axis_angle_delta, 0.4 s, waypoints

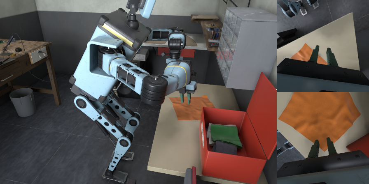R 474 -154 80, 15 7 -99, 94 -32 12, 26. L 388 100 115, 5 -4 -100, 61 79 0, 26. Base. Camera 430 -1146 672, -19 85 -49, 97 22 0

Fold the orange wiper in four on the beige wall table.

right position: -2.3 -6.3 -1.7; rotation: -0.20 0.15 0.97 28.3
left position: -0.5 -9.6 -4.7; rotation: 0.14 -0.01 -0.99 27.3
base: 0.0 0.0 0.0
